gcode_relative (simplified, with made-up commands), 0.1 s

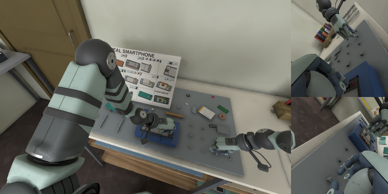R 446 -199 30, 0 1 -100, -9 100 1, 6, tips 14 26 91, 15 53 92, 6 37 62, -8 34 55. L 439 29 66, 13 -25 -96, -43 86 -28, 0, tips 18 -37 67, 15 -39 104, 5 -36 62, -8 -33 56. Base. Head 22 48. Camera 129 28 642, 62 25 -74, 37 -93 0

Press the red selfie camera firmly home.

T1 G91 G1 X0.0 Y0.0 Z0.0 A0.0 B0.0 C0.0 S6.2
T2 G91 G1 X0.0 Y0.0 Z0.0 A0.0 B0.0 C0.0 S0.1
